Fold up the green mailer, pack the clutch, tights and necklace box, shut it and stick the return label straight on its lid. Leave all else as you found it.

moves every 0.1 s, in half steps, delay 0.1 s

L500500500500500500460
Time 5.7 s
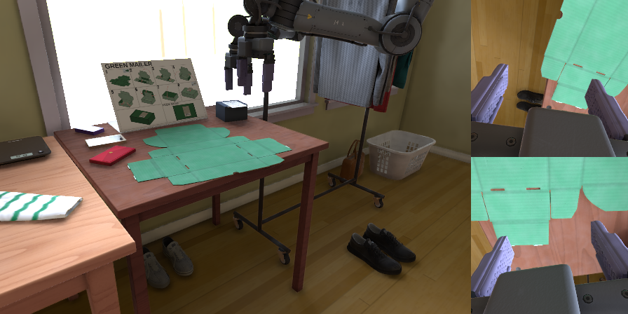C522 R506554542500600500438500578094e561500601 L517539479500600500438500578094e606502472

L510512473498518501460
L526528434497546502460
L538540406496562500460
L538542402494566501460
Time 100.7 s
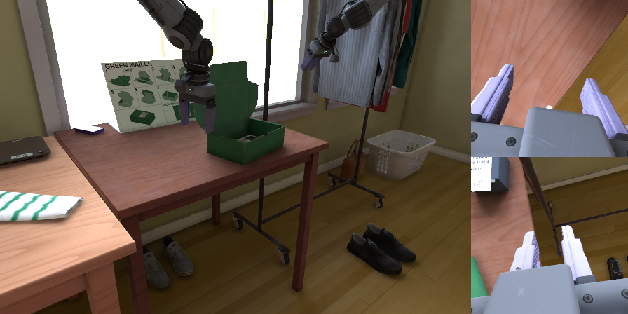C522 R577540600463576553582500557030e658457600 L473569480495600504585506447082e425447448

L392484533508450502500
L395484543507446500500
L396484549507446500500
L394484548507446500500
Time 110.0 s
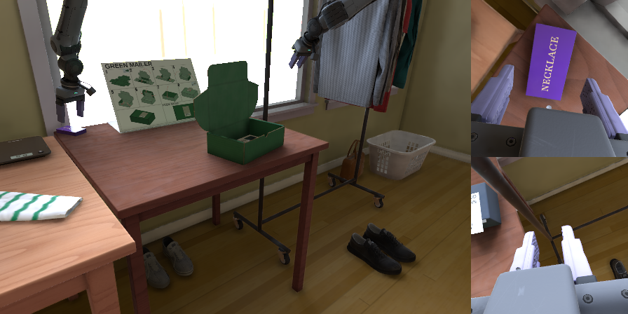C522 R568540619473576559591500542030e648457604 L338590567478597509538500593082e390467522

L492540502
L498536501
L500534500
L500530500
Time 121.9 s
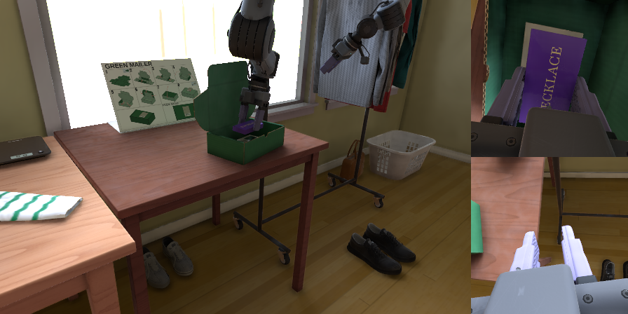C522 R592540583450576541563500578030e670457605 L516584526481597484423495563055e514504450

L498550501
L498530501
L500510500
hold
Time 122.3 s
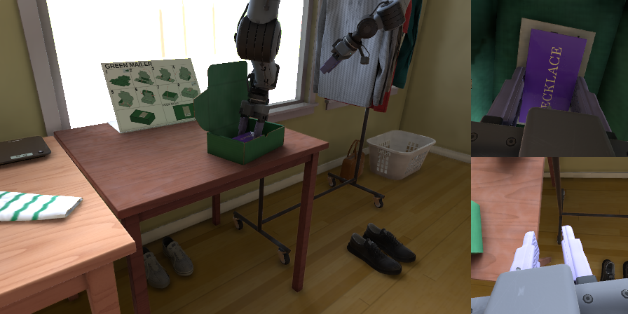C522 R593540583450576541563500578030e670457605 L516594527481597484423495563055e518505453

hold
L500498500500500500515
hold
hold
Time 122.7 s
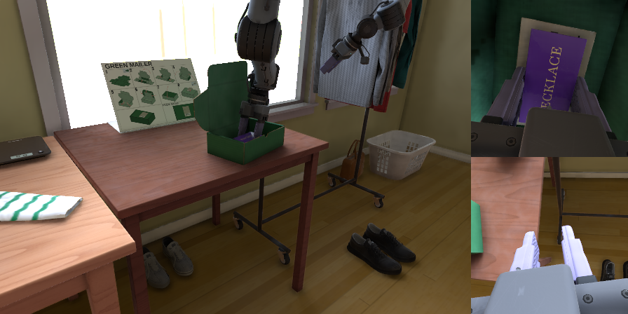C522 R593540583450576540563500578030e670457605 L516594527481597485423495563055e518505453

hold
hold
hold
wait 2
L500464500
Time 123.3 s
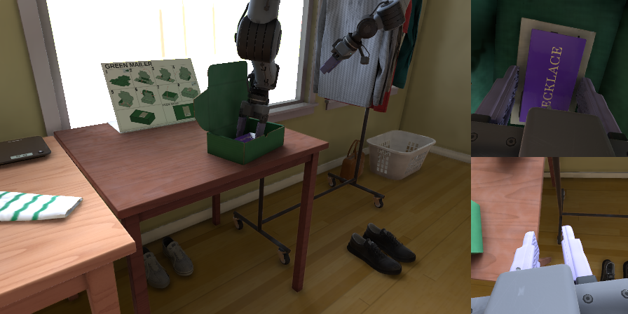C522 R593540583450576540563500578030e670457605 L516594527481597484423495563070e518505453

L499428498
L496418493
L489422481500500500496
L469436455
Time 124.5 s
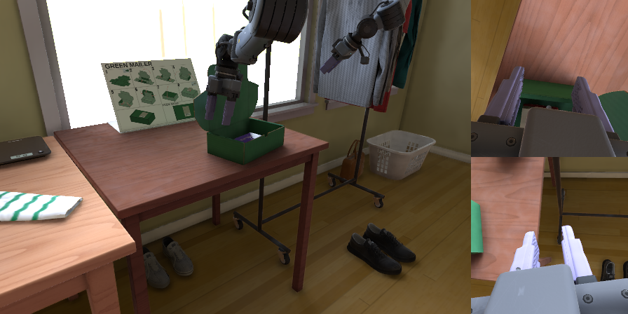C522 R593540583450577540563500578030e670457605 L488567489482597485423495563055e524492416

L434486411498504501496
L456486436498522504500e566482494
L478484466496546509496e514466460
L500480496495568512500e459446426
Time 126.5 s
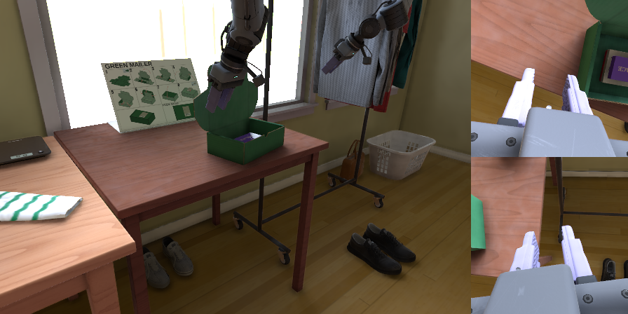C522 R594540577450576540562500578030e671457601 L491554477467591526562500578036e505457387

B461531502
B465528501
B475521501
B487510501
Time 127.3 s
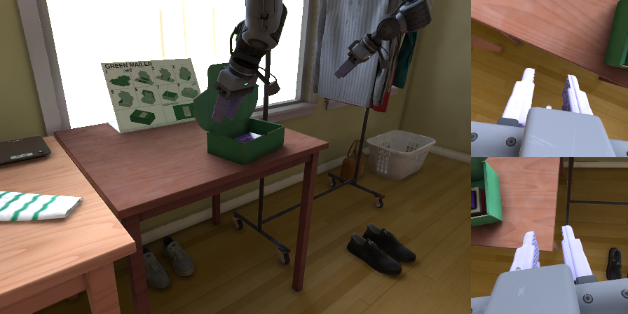C522 R599540554450576540562500578030e676457577 L496554454467591526562500579036e512457362

hold
hold
R497500499
R490502499501496502500
R477502497500492504500
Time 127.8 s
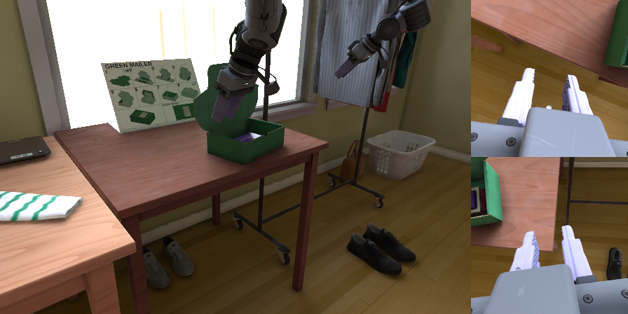C522 R598540554450576540562500578030e676457577 L496554454467591526562500579036e512457363

R467502496501488506500
R455504494503484510500e498508497
R441506490503480512500e496512493
R432504486503476512500e494514497
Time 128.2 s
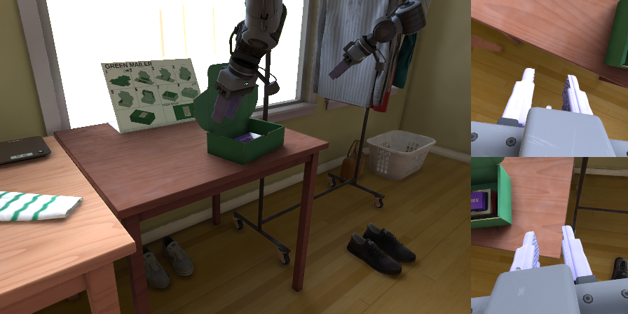C522 R591541553442573537555501584030e675458577 L496554454467591526562500579036e512457363

R423502487505472513500e490516499
R418502486506468515500e488516500
R417504484506466515500e488516503
R415502482506462515500e485518502
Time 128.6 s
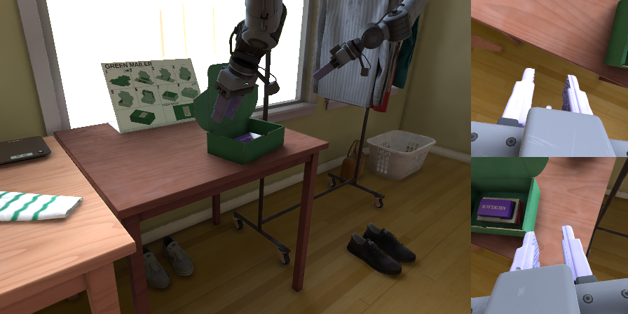C522 R575542550429565526536503593030e673462576 L496553454467591526562500579036e512457363

R415502482506460515500e483520503
R418500483508460514500e483520503
R425500486508458514500e480520505
R431502489509458511500e480520505
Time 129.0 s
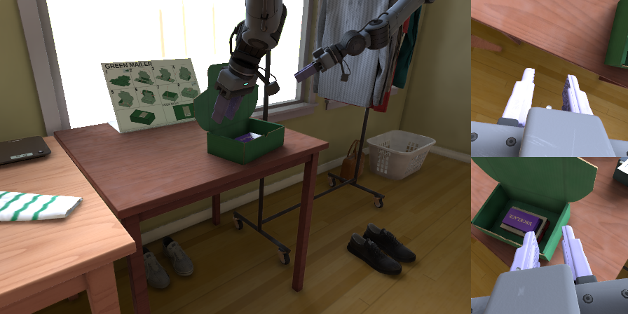C522 R556542547417556507508499600030e670467576 L496554454467591526562500579036e512457363

R439502494508458509500e479522503
R447502496507458508500e479520503
R457502502507460505500e477520504
R467500507506462503500e475520505
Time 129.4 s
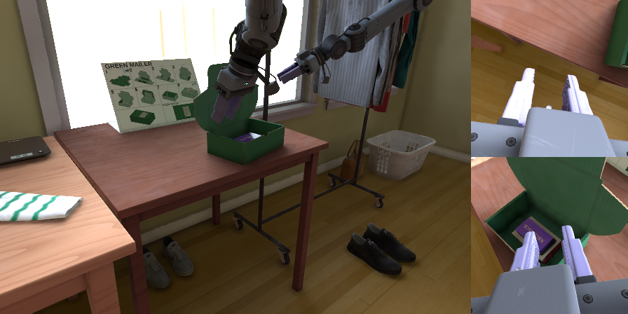C522 R542543545415550484477493597030e665472577 L496553454467591526562500579036e512457363

R478498513504464500500e476518507
R485496518502466499500e475518505
R492494521501468497500e475518505
R499492522500472496500e475516505
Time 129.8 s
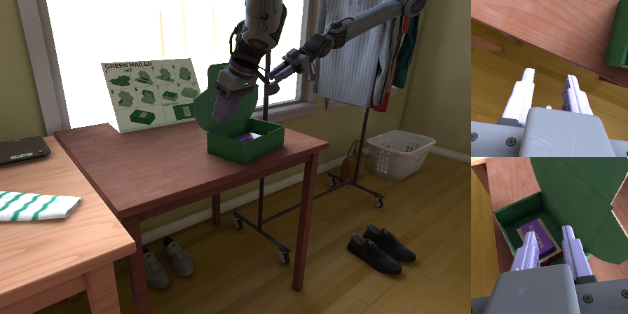C522 R537542548421550463452489587030e660476577 L496553454467591526562500579036e512457363

R506488522498474497500e477514504
R510486522497476495500e477512504
R513482522495478496500e477512504
R517480520495480496500e480512505
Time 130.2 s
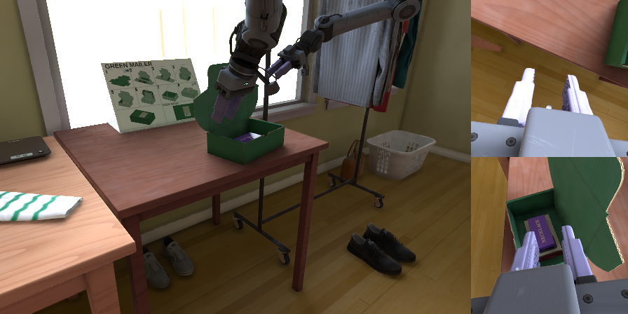C522 R538540553432551448436491576030e655479578 L496554454467591526562500579036e512457363

R518480519494484494500e481510504
R517480518494486494500e483508503
R515482514495488496500e486506504
R513484511495490499500e488506503
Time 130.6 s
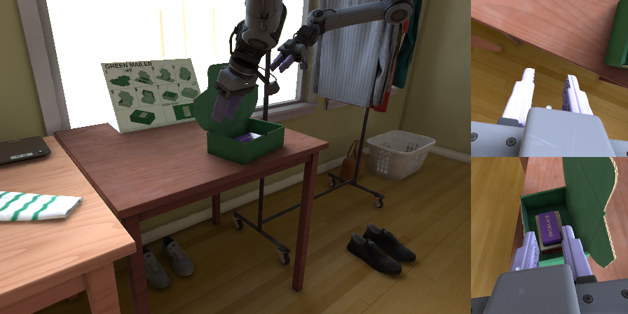C522 R541535557441551438426497568030e651481579 L496553454467591526562500579036e512457363

R511488507496492498500e492504502
R508490507e494502501
R505494504497498499500e497502499
R503498501
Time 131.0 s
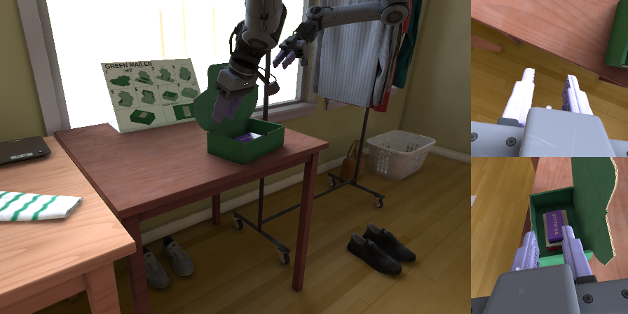C522 R544532559445551434423499564030e649482579 L496554454467591526562500579036e512457363

hold
hold
R481498504500500500506e486496515 L477500539503536501500
R464496509e471494526 L453500578505570501500
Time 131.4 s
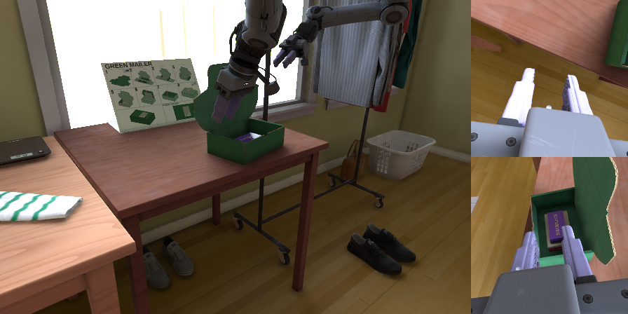C522 R544532559445550433422500563030e649482579 L496554455468591527565500576036e512457363

R452494514e463502524 L438498587505582501500
R459496510 L449500583503584498500
R461496509 L450500580503584498500
R458494511 L446498582504584500500
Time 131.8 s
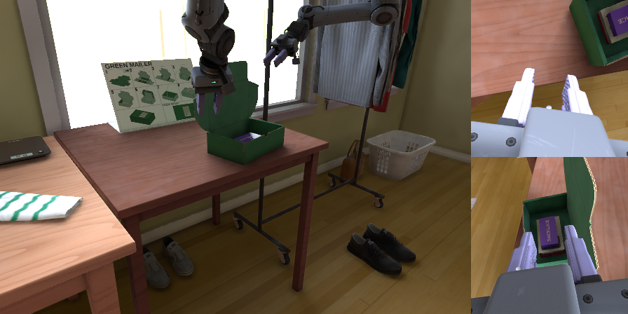C522 R534531562445550433422500563036e642483584 L484554474490589544597499525036e497460370

R458494511e459500517 L448500581504584500500
R458494511e462492522 L447500580504584500500
R458494511e462494518 L447498580504584500500
R461496509e462502511 L452496572503576501500
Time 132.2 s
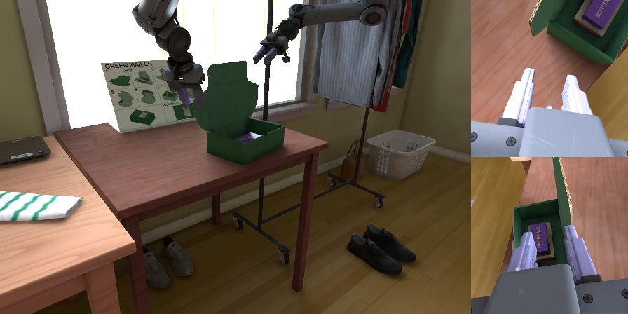C522 R525530564445550433422500563036e633483587 L473554491519587545593499462036e486472390

R476498507 L470496543502548499500
L489498513
hold
hold
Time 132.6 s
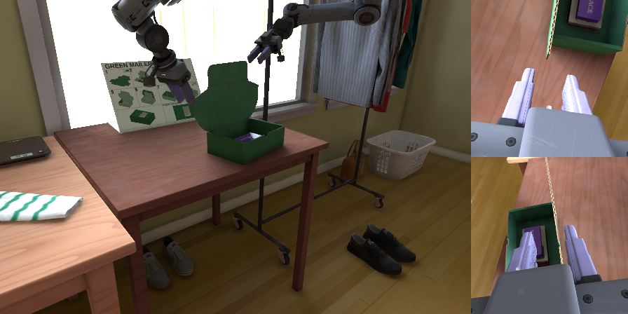C522 R521529565445550433422500563036e628483589 L467553499532586539578499437036e476475409

hold
hold
R494502510498498497500 L506502515497498499500
R488506516496498493500e472490519 L515506533495498496500
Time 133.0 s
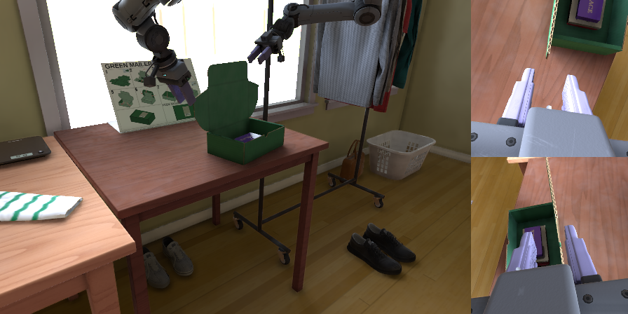C522 R521530565446550433422501563036e628483589 L467554499532587539578499437036e477475409

R480512502e474490515 L520510542
R475522477e477502500 L528512537499500498500
R473528462e477514488 L531514533
R475524466e479518484 L526514533
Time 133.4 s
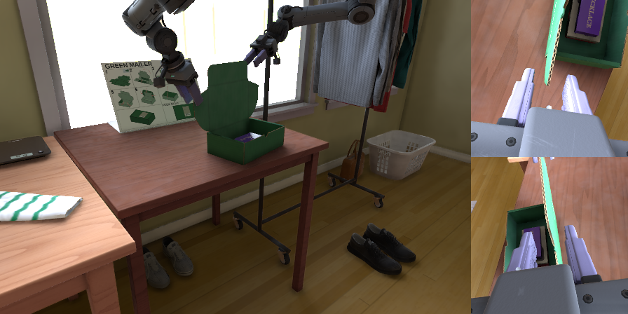C522 R516533564447550431422504562036e622482591 L473556507534587537578496438036e477478416

R484512481e488512491 L516508523
R496504493500500500500
L500500500
R500500500500500500464 L500498500500500500464
hold
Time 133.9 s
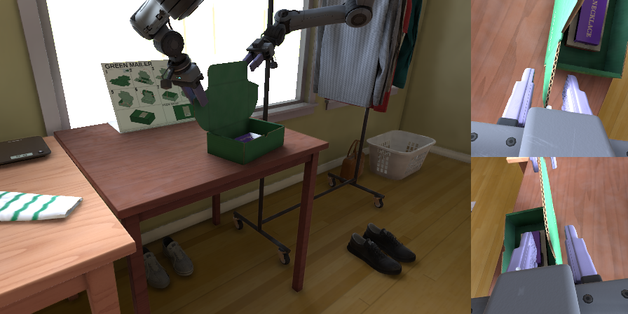C522 R514536560447550431422504562036e619485589 L475557511533587537578497438036e478481419

L500500500
hold
hold
hold
hold
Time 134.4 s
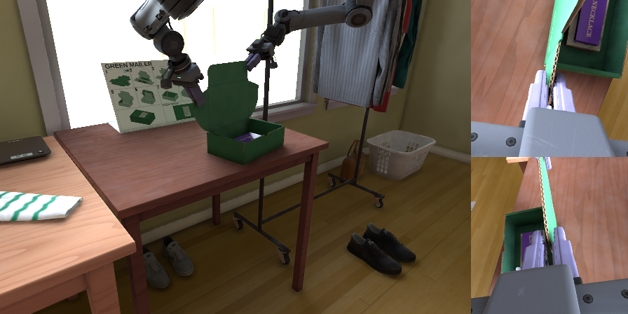C522 R513536560447550431422504562005e619485589 L475557511533587537578497438007e478481419

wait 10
R499498503
hold
hold
hold
hold
hold
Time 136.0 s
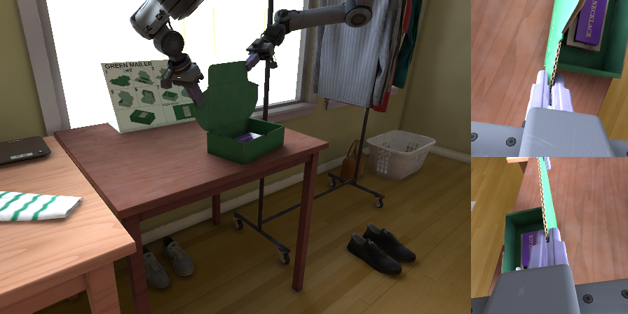C522 R513536560448550431422504562002e619484589 L475557511533587537578497438006e478481419

R500500500
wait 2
R510502494521500527500
R518504487543500554500
R525510483551500563500
R521512485552500565500
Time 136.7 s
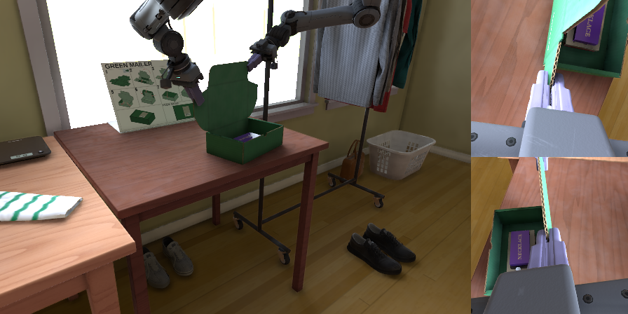C522 R515536559438549439423479561002e629485586 L475557511533587537578497438006e478481419

R518516487552500565500
R516520488552502565500
R513522490552502565500
R511524491551502563500
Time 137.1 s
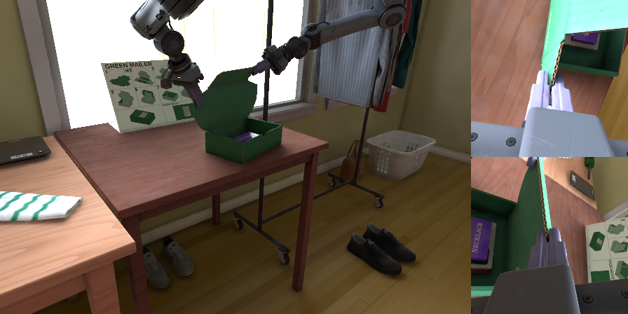C522 R519539555417533455447427542002e646486577 L475557511533587537578497438006e478481419

R508526493552502562500
R504526495550502559500
R502516499531502537500
R500506500512502512500
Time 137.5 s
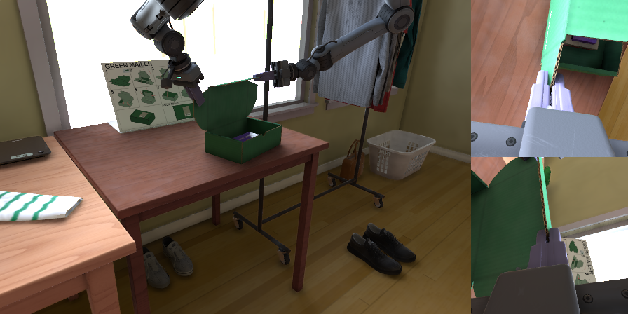C522 R522544554408506462489401509002e647490570 L475557511532587537578497438006e478481419

hold
hold
R495488503478502471534
R491476505455502443500
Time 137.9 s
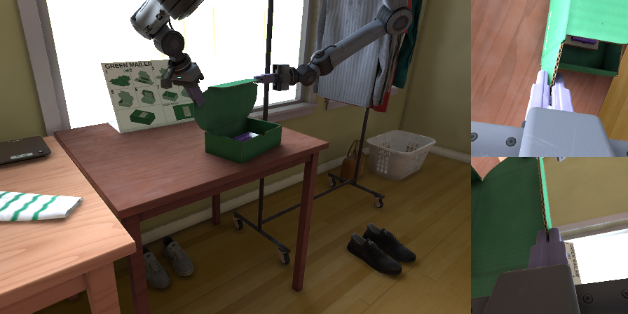C522 R522545554407504462494400505002e646490569 L475557511533587537578497438006e478481419

R491472508447502433500
R495474512449502437500
R519470524462500450500
R543470538475502466500
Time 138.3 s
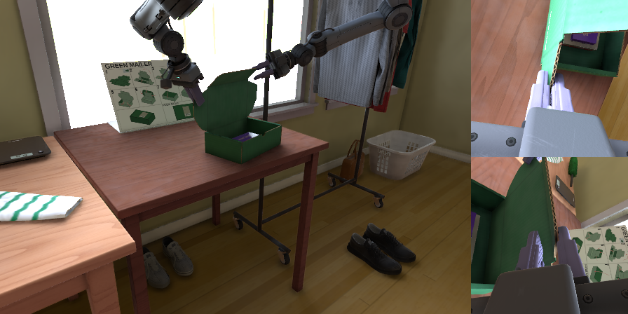C522 R520539555415531457452421538029e648486576 L475557511533587537578497438006e478481419

R547490553485506458500
R536516562490510443500
R519534568494512434500 L500500500
R514546564495514429500
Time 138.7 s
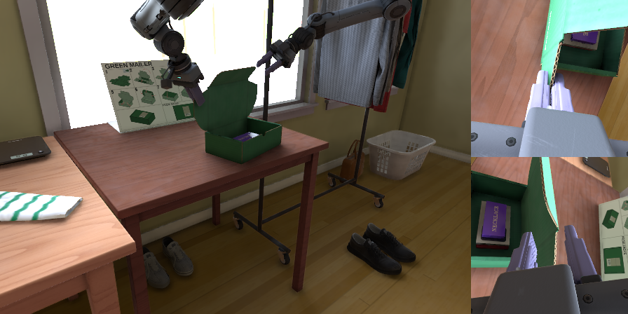C522 R529537566428552455431448551036e649477585 L476557511533587537578497438006e478481419

R509548559494514427500
R507550552495514429500
R492546521497510446500
R477544488500504468464
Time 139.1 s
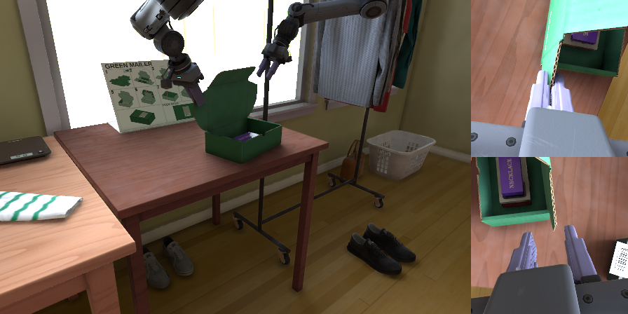C522 R531548580459581459421491560036e630477594 L475557511533587537578497438006e478481419

R470542464500502484500
R470534460
R480520474
hold
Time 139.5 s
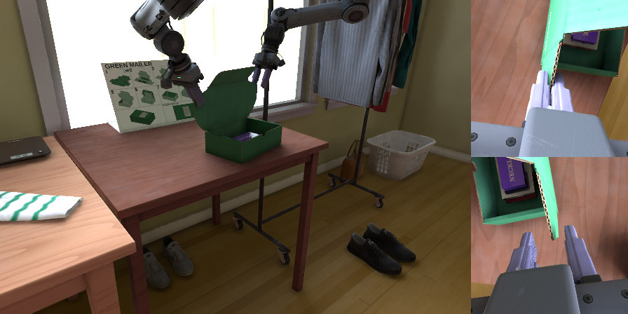C522 R526556574471587459422504563036e616482592 L475557511533587537578497438006e478481419

hold
hold
hold
hold
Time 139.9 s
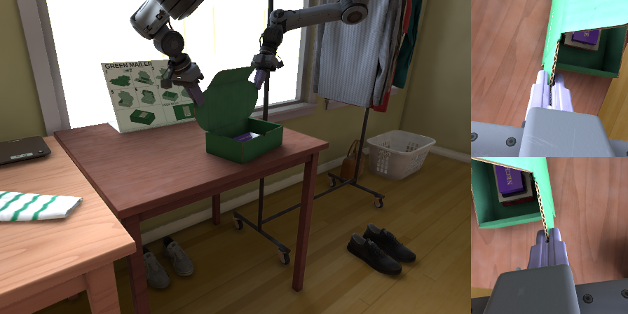C522 R525557574471587459422503563002e615482592 L476557511533587537578497438006e478481419

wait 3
R501502497
hold
hold
R501502497499498498516 L500500500500500500512
hold
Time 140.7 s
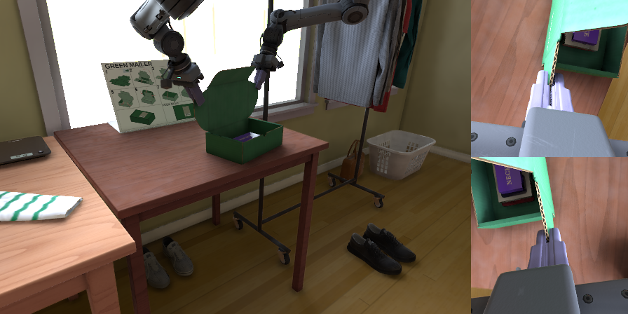C522 R525557574471587460422503563002e616482592 L476557511533587537578497438006e478481419

hold
hold
hold
R500498500 L500500500
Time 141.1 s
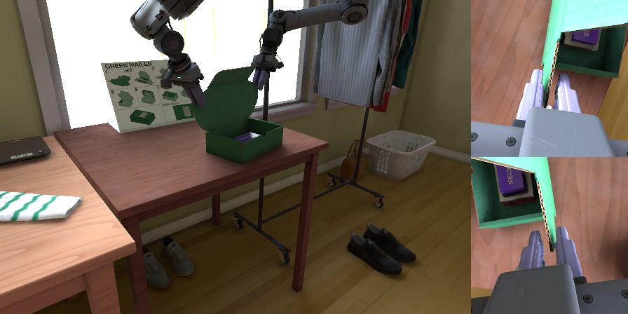C522 R525557573472587459422504562018e615482592 L476557511533587537578497438018e478481419

hold
hold
R496500498500500500482 L498500497500500500482
R492500491 L492500491
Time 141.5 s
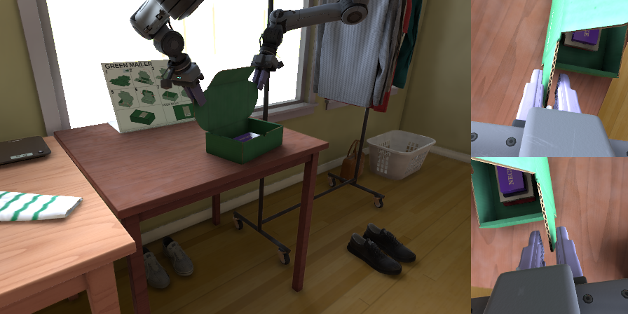C522 R525557573472587459422504562018e615482592 L476557511533587537578497438018e478481419

R491500489 L491500489
L494500494
hold
L500500500
